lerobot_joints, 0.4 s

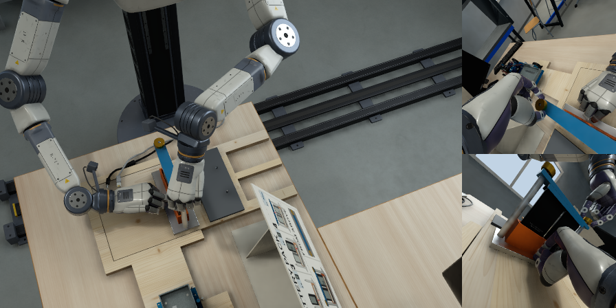R joints 28 38 -45 62 -41 60 71, 541 -171 38, 18 63 -75, 19 73 66, 0, tips 21 44 80, 17 48 124, 6 44 74, -10 40 66, -23 39 60. L joints 65 -1 -67 67 41 -66 28, 627 -141 195, 0 0 -100, -82 57 0, 10, tips 8 -28 124, 21 -61 125, 6 -45 70, -10 -42 62, -22 -41 56. Torso joints 733. Camera 1143 -249 1340, -45 20 -87, 37 93 2
{"right_j1.pos": 28.2, "right_j2.pos": 37.8, "right_j3.pos": -44.9, "right_j4.pos": 61.5, "right_j5.pos": -40.8, "right_j6.pos": 60.1, "right_j7.pos": 71.1, "right_grip.pos": 0, "right_thumb_x.pos": 20.7, "right_thumb_y.pos": 44.5, "right_thumb_z.pos": 80.1, "right_index_x.pos": 17.2, "right_index_y.pos": 47.6, "right_index_z.pos": 124.3, "right_middle_x.pos": 6.1, "right_middle_y.pos": 43.6, "right_middle_z.pos": 74.5, "right_ring_x.pos": -9.8, "right_ring_y.pos": 40.0, "right_ring_z.pos": 66.4, "right_little_x.pos": -22.7, "right_little_y.pos": 38.8, "right_little_z.pos": 59.8, "left_j1.pos": 64.9, "left_j2.pos": -1.4, "left_j3.pos": -67.1, "left_j4.pos": 66.8, "left_j5.pos": 41.3, "left_j6.pos": -66.2, "left_j7.pos": 27.7, "left_grip.pos": 10, "left_thumb_x.pos": 8.4, "left_thumb_y.pos": -27.7, "left_thumb_z.pos": 124.5, "left_index_x.pos": 21.4, "left_index_y.pos": -60.9, "left_index_z.pos": 125.1, "left_middle_x.pos": 6.5, "left_middle_y.pos": -44.5, "left_middle_z.pos": 69.7, "left_ring_x.pos": -10.0, "left_ring_y.pos": -42.2, "left_ring_z.pos": 61.8, "left_little_x.pos": -21.7, "left_little_y.pos": -40.8, "left_little_z.pos": 55.6, "t1.pos": 732.7}

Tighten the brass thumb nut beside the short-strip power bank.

{"right_j1.pos": 28.4, "right_j2.pos": 37.0, "right_j3.pos": -45.4, "right_j4.pos": 59.6, "right_j5.pos": -41.4, "right_j6.pos": 60.5, "right_j7.pos": 70.4, "right_grip.pos": 0, "right_thumb_x.pos": 21.0, "right_thumb_y.pos": 44.8, "right_thumb_z.pos": 80.4, "right_index_x.pos": 20.1, "right_index_y.pos": 32.9, "right_index_z.pos": 117.5, "right_middle_x.pos": 6.2, "right_middle_y.pos": 43.6, "right_middle_z.pos": 74.9, "right_ring_x.pos": -9.8, "right_ring_y.pos": 39.7, "right_ring_z.pos": 66.6, "right_little_x.pos": -22.6, "right_little_y.pos": 38.8, "right_little_z.pos": 59.7, "left_j1.pos": 65.1, "left_j2.pos": -1.8, "left_j3.pos": -67.0, "left_j4.pos": 65.7, "left_j5.pos": 41.6, "left_j6.pos": -65.8, "left_j7.pos": 27.1, "left_grip.pos": 0, "left_thumb_x.pos": 1.8, "left_thumb_y.pos": -34.0, "left_thumb_z.pos": 124.2, "left_index_x.pos": 28.5, "left_index_y.pos": -56.1, "left_index_z.pos": 124.9, "left_middle_x.pos": 6.5, "left_middle_y.pos": -44.5, "left_middle_z.pos": 69.3, "left_ring_x.pos": -10.1, "left_ring_y.pos": -42.1, "left_ring_z.pos": 61.1, "left_little_x.pos": -21.3, "left_little_y.pos": -40.9, "left_little_z.pos": 55.1, "t1.pos": 732.0}
